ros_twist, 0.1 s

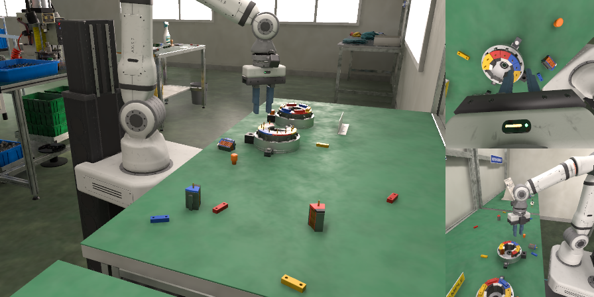R 384 144 121, 0 0 -100, -67 -74 0, 26. Base. Camera 848 -796 389, -50 79 -35, 84 54 1

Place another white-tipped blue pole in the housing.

twist: {linear: {x: -0.042, y: -0.098, z: 0.001}, angular: {x: 0.00, y: 0.00, z: 0.00}}
gripper: {position: 0.066}
cmd_vel: {linear: {x: 0.000, y: 0.000}, angular: {z: 0.00}}
